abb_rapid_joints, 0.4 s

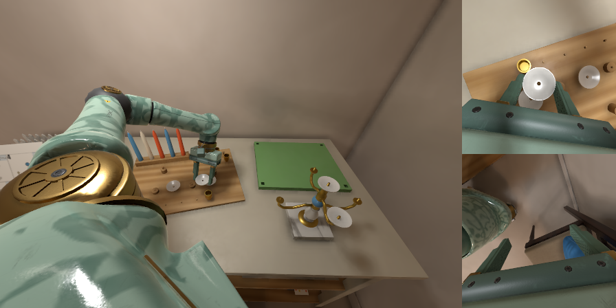R joints -2 8 25 114 139 139 72, 304 -399 771, 0 0 -100, 58 -82 0, 110. L joints 93 81 -114 94 134 -98 69, 311 467 882, -38 -21 -90, -50 87 1, 54. Torso joints 344. Base. Head 50 41. Camera 118 65 1389, 48 58 -66, 77 -64 0
T_ROB_R: MoveAbsJ [-2.4,8.2,24.6,113.5,138.8,138.7,71.9], vmax, fine, tool0;
T_ROB_R: g_MoveTo 110.0;
T_ROB_L: MoveAbsJ [92.7,80.8,-114.3,94.4,134.3,-97.9,68.7], vmax, fine, tool0;
T_ROB_L: g_MoveTo 54.3;
Set_torso [344.2];
Set_base [0.0,0.0,0.0];
Set_head [50.1,41.1];

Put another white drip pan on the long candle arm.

T_ROB_L: MoveAbsJ [96.5,76.3,-111.0,100.2,139.4,-95.9,92.0], vmax, fine, tool0;
T_ROB_L: g_MoveTo 51.0;
Set_base [0.1,0.0,0.0];
